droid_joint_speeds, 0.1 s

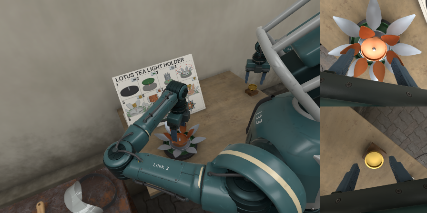R joints 100 88 -103 103 -90 87 -106, 375 -479 939, 1 1 -100, -86 -51 -1, 65. L joints 83 29 -80 109 86 -99 102, 404 78 964, 0 2 -100, 38 -92 -1, 81. Torso joints 387. Base. Camera -4 452 1571, 62 -45 -64, -66 -75 -11

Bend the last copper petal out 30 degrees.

[-0.17, -0.02, -0.10, 0.00, -0.06, -0.25, 0.03, 0.41, 0.00, 0.01, 0.00, 0.02, 0.00, 0.01, 0.00, 0.24, 0.000, 0.000, 0.000, 0.00]
